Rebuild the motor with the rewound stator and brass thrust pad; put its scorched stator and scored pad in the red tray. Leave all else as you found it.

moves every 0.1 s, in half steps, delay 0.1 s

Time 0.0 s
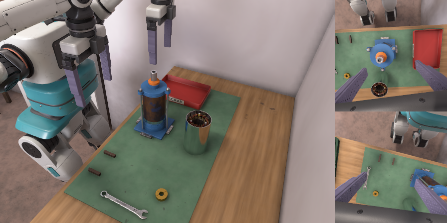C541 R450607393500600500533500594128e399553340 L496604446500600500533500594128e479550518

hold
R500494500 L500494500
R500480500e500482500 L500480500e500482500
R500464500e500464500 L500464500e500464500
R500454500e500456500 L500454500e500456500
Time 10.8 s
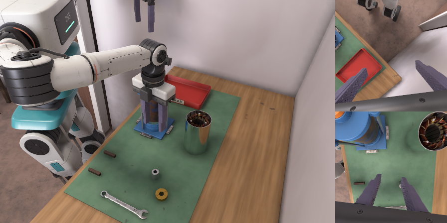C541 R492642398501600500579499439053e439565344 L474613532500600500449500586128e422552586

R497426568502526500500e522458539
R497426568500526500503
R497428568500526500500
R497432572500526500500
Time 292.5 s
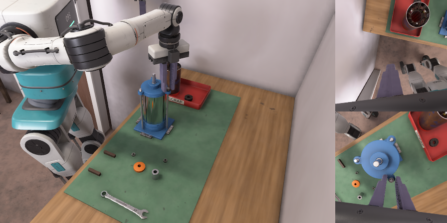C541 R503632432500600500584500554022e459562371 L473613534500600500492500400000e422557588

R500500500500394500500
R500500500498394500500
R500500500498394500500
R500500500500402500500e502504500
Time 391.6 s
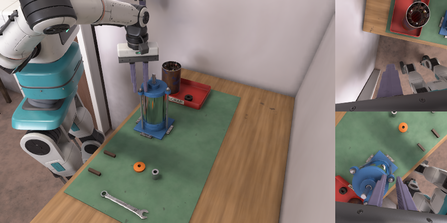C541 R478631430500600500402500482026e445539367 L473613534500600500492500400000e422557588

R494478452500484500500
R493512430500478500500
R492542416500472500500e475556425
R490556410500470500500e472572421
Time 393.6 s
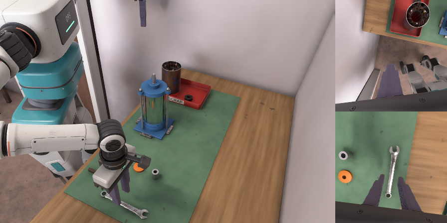C541 R470673347500600500456500410036e401584325 L473613534500600500492500400000e422557588

R500498500
R500500500500498500497
R502514502
R502530502
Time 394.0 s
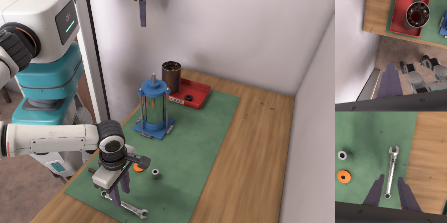C541 R470673347500600500457500410036e401584325 L473613534500600500492500400000e422557588

R502538500500500500497
R500540500
R500534500
R500524500e506506504
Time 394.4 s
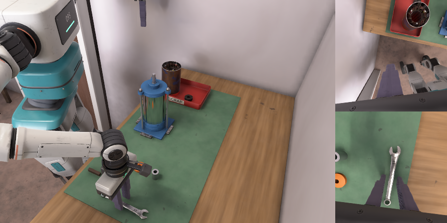C541 R470681347500600500457500410030e404584326 L473613534500600500492500400000e422557588

R500512500e500506502
Re498504502
hold
hold
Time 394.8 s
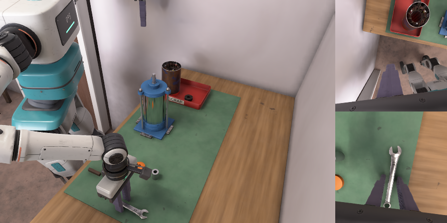C541 R470684347500600500457500410030e405584326 L473613534500600500492500400000e422558588

R500500500500498500470
hold
hold
hold
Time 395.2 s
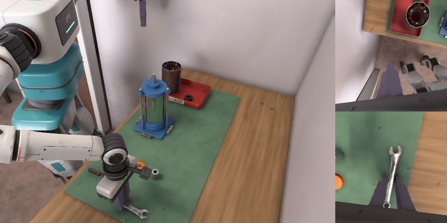C541 R470684347500600500458500409013e405585326 L473613534500600500492500400000e422558588

hold
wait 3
R506486508500494500500
R511472514500486500500
R517466521500474500500
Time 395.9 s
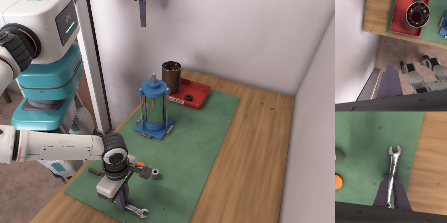C541 R470683347500600500460500409012e405584326 L473613534500600500492500400000e422558588

R521468529500466500500
R523468531500464500500
R523470531500464500500
R523470531500464500500
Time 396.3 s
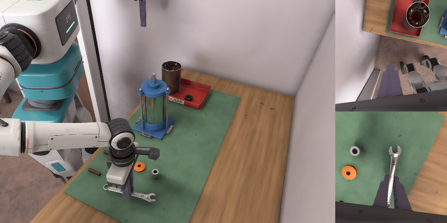C541 R475676353500600500482500402012e409583327 L473613534500600500492500400000e422558588

R521470531500464500500
R523470531500464500500
R524470533500464500500
R523470531502464500500
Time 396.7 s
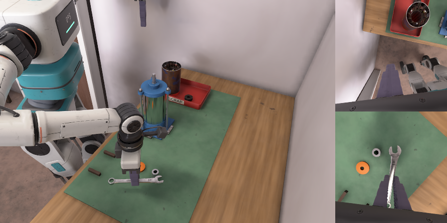C541 R480669360500600499510499400012e415581328 L473613534500600500492500400000e422558588

R523470531502462500500
R523472531500462500500
R525470531500464500500
R523470531500464500500
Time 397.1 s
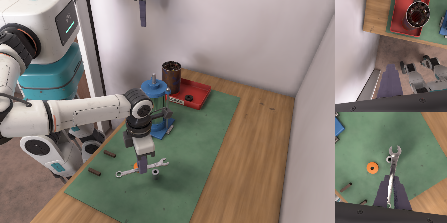C541 R485662367500600500538500407012e421578331 L473613534500600500492500400000e422558588

R523470531500464500500
R523470531500464500500
R523472531500464500500
R523470531500464498500
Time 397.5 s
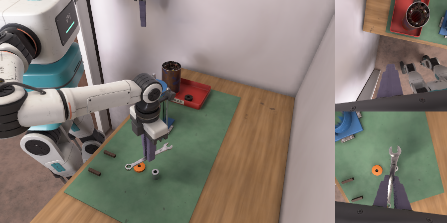C541 R490656374500600500562500422012e428576334 L473613534500600500492500400000e422558588

R523470531500464500500
R523470531500464500500
R523470531500464500500
R523470531500464500500
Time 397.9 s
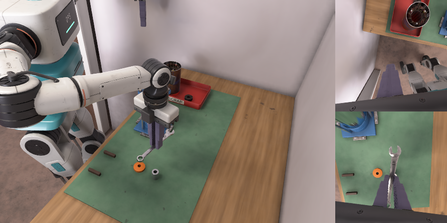C541 R495649381500600500581500442012e434573338 L473613534500600500492500400000e422558588

R523470531500464500500
R523472531500464500500
R523470531502464500500
R523470531500462500500
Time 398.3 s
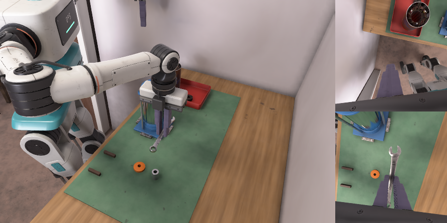C541 R501643388500600500594500467012e440570343 L473613534500600500492500400000e422558588

R523470531500462498500
R524472533500464498500
R523472531500464500500
R523470531500464500500
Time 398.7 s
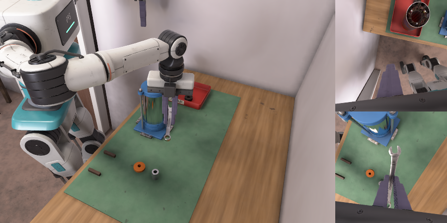C541 R506636395500600500600500495012e446568349 L473613534500600500492500400000e422558588

R523470531500464500500
R523472531500464500500
R523478531500464500500e522482533
R523484531500464500500e522486533
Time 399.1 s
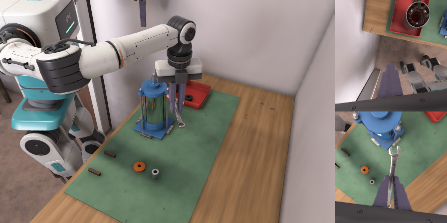C541 R511630402500600500597500523012e451566356 L473613534500600500492500400000e422558588

R523486531500464498500
R523492531500462498500
R523494531500462500500
R523496531500464500500
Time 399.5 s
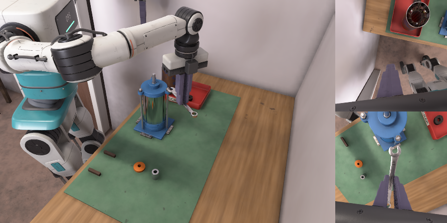C541 R516627409500600500587500550012e456564363 L473613534500600500492500400000e422557588

R523498531500464500500
R523500531500464500500
R521502529500466498500
R517506523500472498500
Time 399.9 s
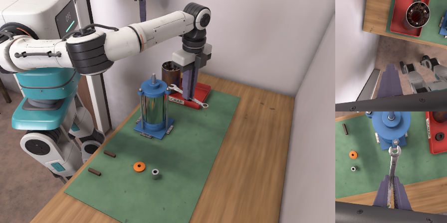C541 R521626416500600500569500572012e461565372 L473613534500600500492500400000e422557588

R513514517500480500500
R506522510500490500500
R502526502
R500516498
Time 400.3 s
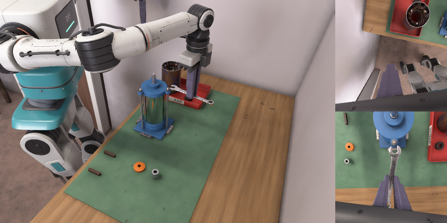C541 R524629420500600500557500582012e463567376 L473613534500600500492500400000e422557588

hold
hold
hold
R496500504
R492502506
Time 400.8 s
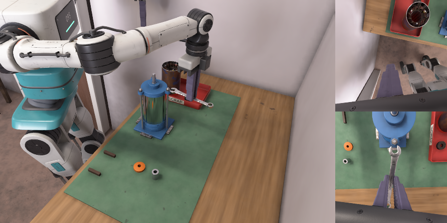C541 R524632420500600500557500582012e463568376 L473613534500600500492500400000e422557588

R488500507
R488498505
R492498504
hold
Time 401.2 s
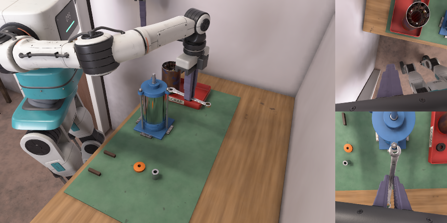C541 R522632421500600500557500582012e462567375 L473613534500600500492500400000e422557588

hold
R490502504
R482502505500502500500
R482500497500516500500
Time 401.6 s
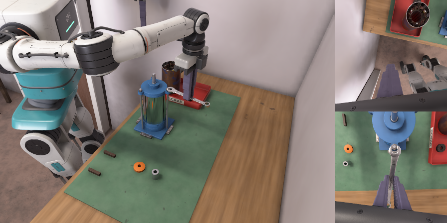C541 R521632421500600500557500582012e462567374 L473613534500600500492500400000e422557588

R485500487500530502500
R483500485502534502500
R481500485500536502500
R479500485500536502500
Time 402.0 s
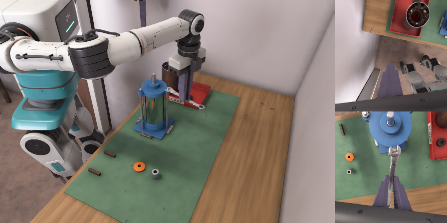C541 R517632419500600500571500571012e460567370 L473613534500600500492500400000e422557588

R477500487500538502500e485490479
R475500489500538502500
R475500489500538502500
R476500491500538502500
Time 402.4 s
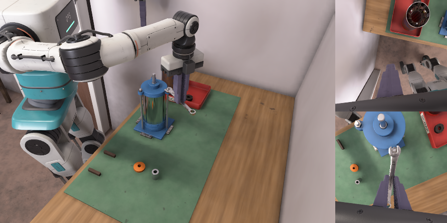C541 R513632416500600500587500549012e457565365 L473613534500600500492500400000e422557588

R474500493500538502500
R474500495500538502500
R474500497500538502500
R472500499500538502500
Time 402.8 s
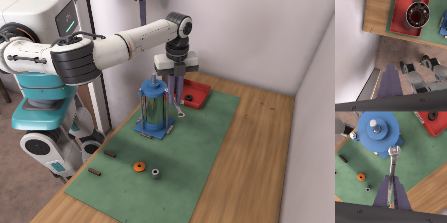C541 R509632414500600500597500523012e455565361 L473613534500600500492500400000e422557588

R472500499500538502500
R472500501502538502500
R470500503502540502500
R470500505500540502500
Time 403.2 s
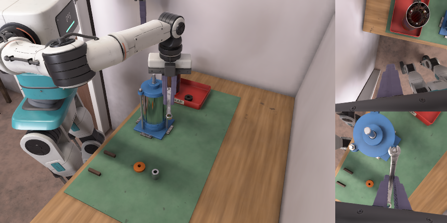C541 R504632413501600500600499497013e452564358 L473613534500600500492500400000e422557588

R472500507500540502500
R472500509502540502500e492488494
R472500511502540502500
R473500513502540502500
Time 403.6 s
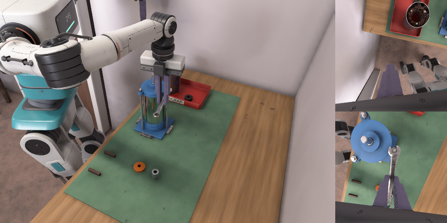C541 R498632413501600499595499470013e450563356 L473613534500600500492500400000e422557588

R473500515502540504500
R473500517502542504500
R475500519502542502500
R475500521502542502500
